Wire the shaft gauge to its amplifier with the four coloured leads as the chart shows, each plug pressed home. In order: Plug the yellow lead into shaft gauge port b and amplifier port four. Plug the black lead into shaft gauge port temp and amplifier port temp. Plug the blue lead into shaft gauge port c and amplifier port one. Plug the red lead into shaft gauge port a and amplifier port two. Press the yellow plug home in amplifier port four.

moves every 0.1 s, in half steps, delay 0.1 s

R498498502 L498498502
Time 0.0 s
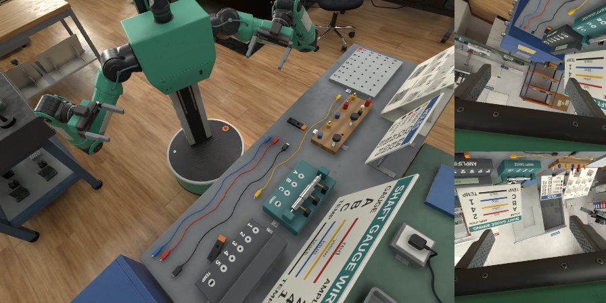C556 R387653388594531484517499599110e309719426 L515643436453549426588518456110e574684529

B501497505
B505491518
R498500500 B510482534
B515474548
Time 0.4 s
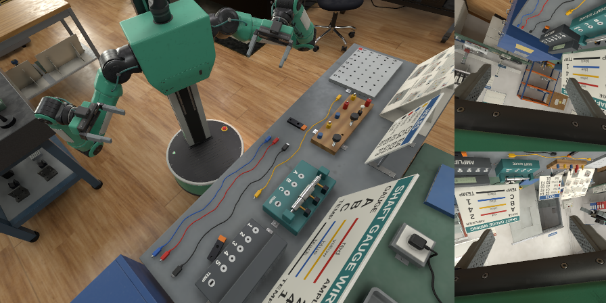C556 R390653385594531488513499599110e309719422 L516642438456549425590518459110e572684531

B518469558
B520467565
B520467565
B519468562
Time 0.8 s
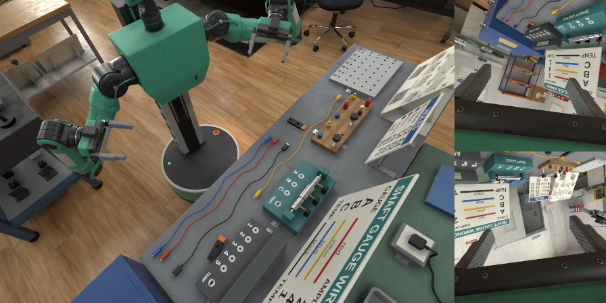C556 R404653368595531505495498600110e318719393 L518642443471549418596518476110e558684544

B516473553
B511480539
B506488523
hold
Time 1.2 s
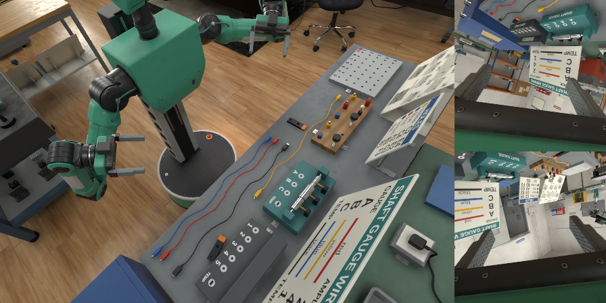C556 R417654357593531518481498598110e330719367 L520642447482549415598518489110e543684555

hold
hold
hold
hold
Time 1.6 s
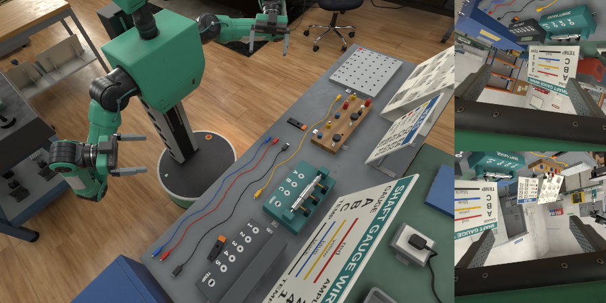C556 R419653358593531519480499598110e332719364 L520642449483549414598518491110e542684556

hold
hold
R501478510506500504500 L504496502498504506500
R503456518512498505500 L510492499497510512500
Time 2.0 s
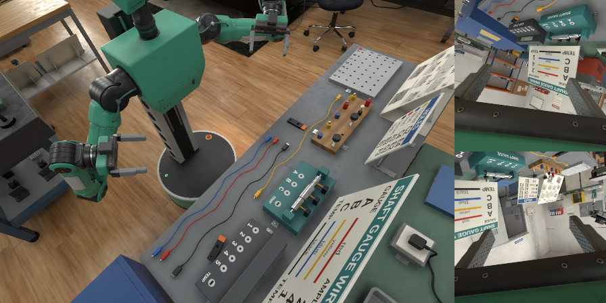C556 R419653358593531520480498598110e332719364 L520642448483549414598518490110e542684556

R508436528519496509500 L518488497497514518500
R512422533525494510500 L522484496496516524500
R517418539529494508500 L522482496494516528500
R523420543532494506500 L522482494494516528500
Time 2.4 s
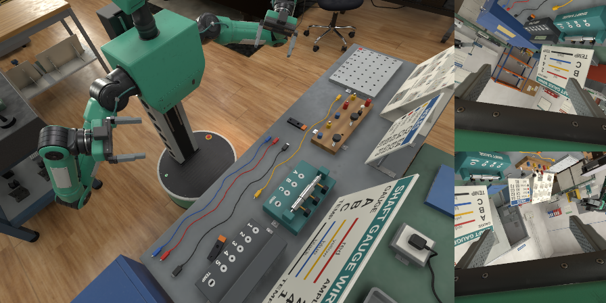C556 R421638363590534528478480595110e327703351 L524640447466542416592534479110e542688552

R527426544536492501500 L522480492492516531500
R531436542536492500500 L522480492490514531500
R537448540536492498500 L519482491488512531500
R541454539536492494500 L517482489488510533500
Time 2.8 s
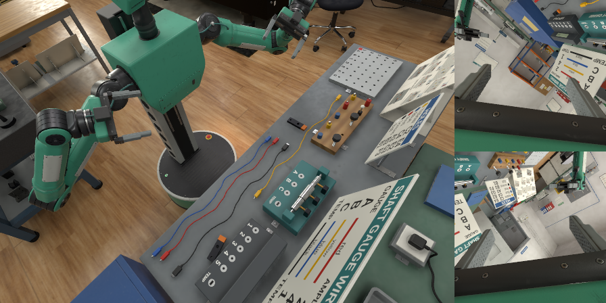C556 R427624371587528540474458587110e323682342 L529636446450528418580550468110e542694544

R543462537535492492500 L517482489488508533500
R544470533535492492500 L515482489488506533500
R546476531535492490500 L515482487486504533500
R546482531535494488500e547522483 L515482487486502533500
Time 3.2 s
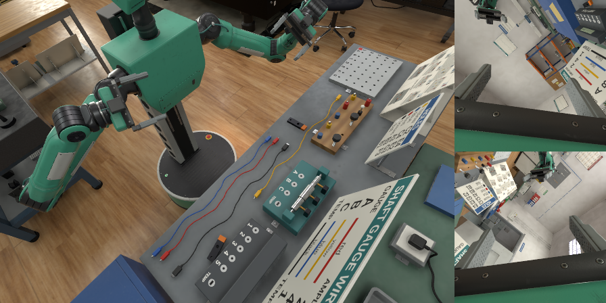C556 R438616380585511551467435569110e324673338 L533632442439504421561566457110e540701537

R548488529535494486500e553534484 L515484487486502533500
R550492527533494486500e553534486 L515484487486502535500
R552498524533496488500e555536490 L517484487488498535500
R552502522533496488500e556540492 L515486489488496533500
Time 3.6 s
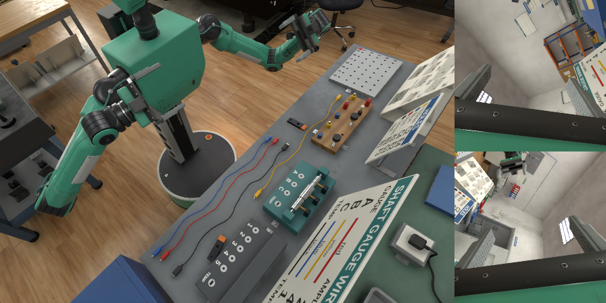C556 R450614385583489555458423548110e334678335 L537629439441480422542575449110e536710530

R553506518533496486500e554540496 L513488489486496533500
R555510516535496486460e556542498 L515490487488496533460
R557516514535498488460e556542502 L517492485488494533460
R559520510533500488460e556538504 L519492487488492535460
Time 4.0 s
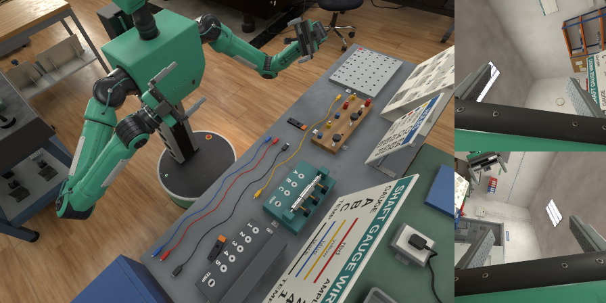C556 R462616389579466551449418525100e347686334 L541627436451459423524579443100e530717526

R559524506533500490460 L519494489490490535460
R560528504535500492460 L519496489492490533460e469530486
R564534500536504496478 L519498489492488533476e471526488
R568540493534506500500 L521500488494486532500e474524498
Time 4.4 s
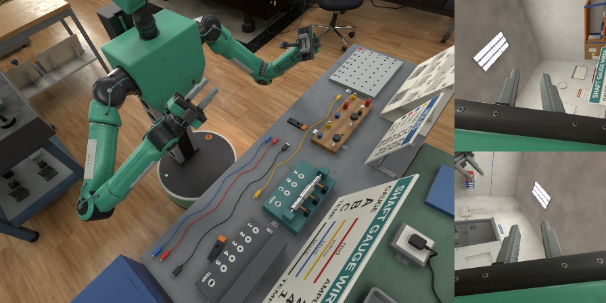C556 R476622390576448540443418503028e359695335 L546626432470443423507579439026e523724523

R565546487532506506500 L521502490496486532500e481516509
R563550482531508512500 L523504490496486532500
R559552478527512518500 L527506490498484532500
R550550476524512524500 L528510492502482532500
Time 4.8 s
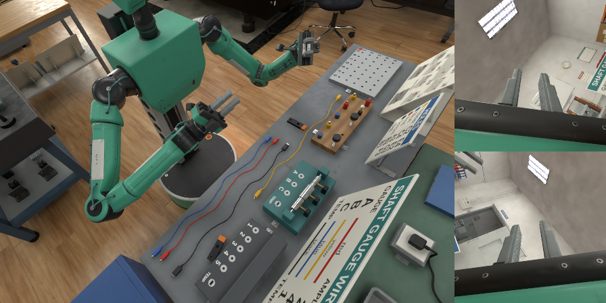C556 R491633387581445521447416486028e368694333 L552627430494436423495577437026e518728524

R543546477518512529500 L530514494504482532500
R534542476514512531500 L530516496506480530500
R528540476512512533500 L532520498510480527500
R523538478508512534500 L534522502512480527500
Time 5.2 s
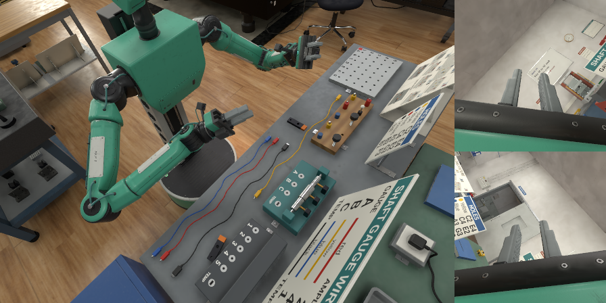C556 R501644381593463507465409478028e372684329 L559631428520441422486577438026e525717542

R519538479506512534500 L538528505516480525500
R517536479506512534500 L540532505520480525500
R513534481506512534500 L541534507524480522500
R511534481504512536500 L541536509527480520500
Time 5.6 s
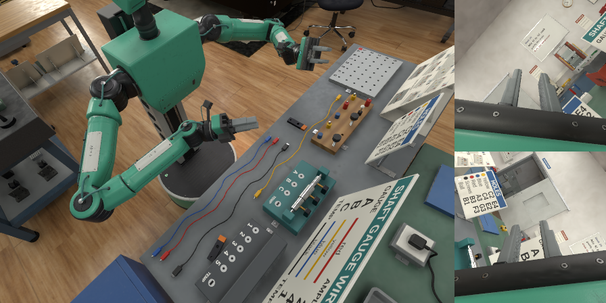C556 R505652376599488497487404475028e374670325 L567638428541457420479581446026e537688561

R509534483502512536500 L539536511527484518500
R509532483502512534500 L537536513529486516500
R509534483502514534500 L537540515531486516500
R507534483502514534500e530442500 L535540518533488514500e500474506
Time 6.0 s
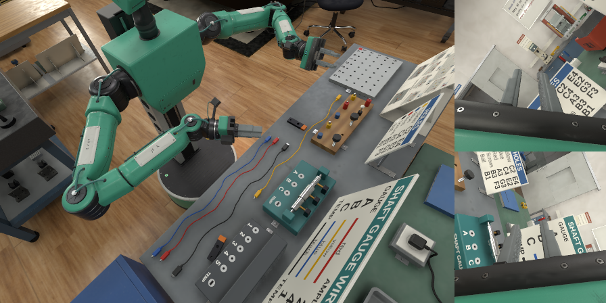C556 R507660373599511489508404474028e378657323 L575645431554478419474587459026e540671567

R505532486502512534500 L533540518533490514500e503458508
R503532488502512534500 L531540520533490514500
R501534486500514536500 L532538522533492512500
R501532486500514534500 L527542520535494512500
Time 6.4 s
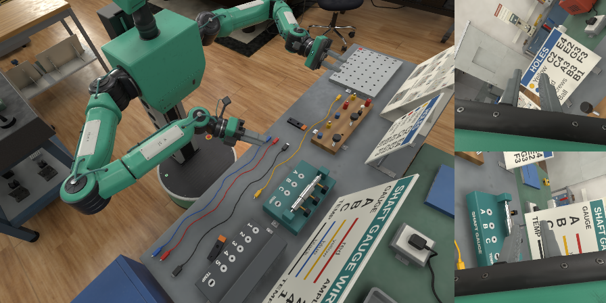C556 R509669369589539479532410470028e385645324 L585655435563507422467593482026e540662570

R503532490500514534500 L527540520535494512500
R501532490500514534500 L525540520535494512500
R499532488500514534500 L524540522535496510500
R499534488498514534500 L524540522535496510500
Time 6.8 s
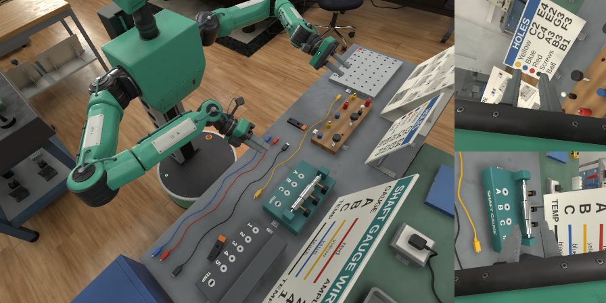C556 R510675367576558471549419467028e394637326 L591664439564529429460592501026e540659570

R499532490498514532500 L522538523535496512500
R499534490498514532500 L520540525535496512500
R497534490498514534500 L518538525535496512500
R497532492498514534500 L518538525535496512500
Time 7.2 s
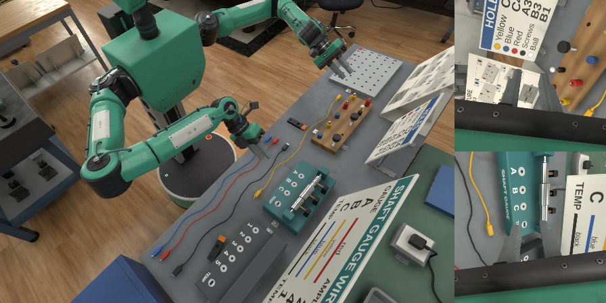C556 R510684364552577462566436461028e404633329 L597674445562554443452583527026e542658567

R498532494498514532500 L516538525533498512500
R498532494498514532500 L514538525533498512500
R498532494498516532500 L514538527535496512500
R498532494496516532500e558500532 L512538525535496512500
